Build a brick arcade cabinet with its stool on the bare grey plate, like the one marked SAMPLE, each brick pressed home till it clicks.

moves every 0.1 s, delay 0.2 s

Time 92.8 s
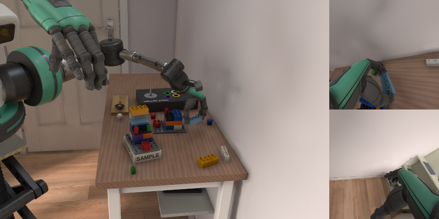C525 R465538366500600500584500446096t515488623i521606624m504606625r487607622l472604602e382533338 L534615478501600500424500435057t515491625i524419626m507419625r490458556l478458551e454567523

L491491511500481501500
L491490511501481500500
L490491511501481500500
L490491511500481501500
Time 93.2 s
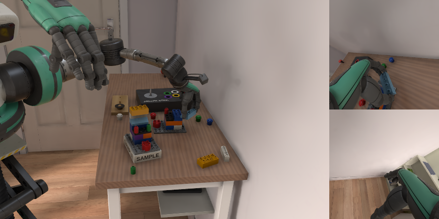C525 R465538366500600500584500446096t515488623i521606624m504606625r487607622l472604602e382533338 L530611483500600499445500416057t515491625i524419626m507419625r490457556l478458550e454566522

L490492511500482501500
L490493511500482500500
L490494511500481500500
L491496511500481500500e500487496
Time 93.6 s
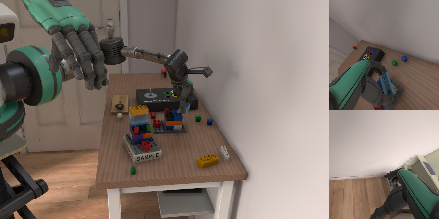C525 R465538366500600500584500446096t515488623i521606624m504606625r487607622l472604602e382533338 L525607488500600500470500404057t515491625i524419626m507419625r490457556l478458550e455565521

L491498511500481501500e498479496
L491501512500482500500e497483498
L491506511500483500500e498489498
L494510507500489500500e500494498
